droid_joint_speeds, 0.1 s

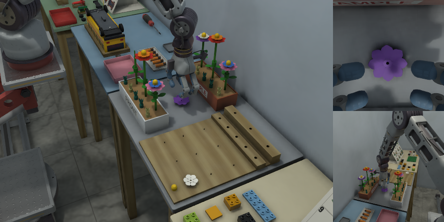R joints 38 43 103 0 35 51, 728 -345 53, 0 0 -100, 2 -100 0, 48, tips 18 -32 131, 18 32 131, -18 32 130, -18 -32 131. Torso joints 408. Base. Camera 286 -1161 734, 33 69 -64, 90 -43 0

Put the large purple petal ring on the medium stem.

[-0.01, 0.13, 0.00, 0.00, -0.13, 0.01, 0.62, 0.000, 0.000, 0.000, 0.000, 0.000, 0.000, 0.000, 0.000, 0.000, 0.000, 0.000, 0.000, 0.000, 0.000, 0.000, 0.00]
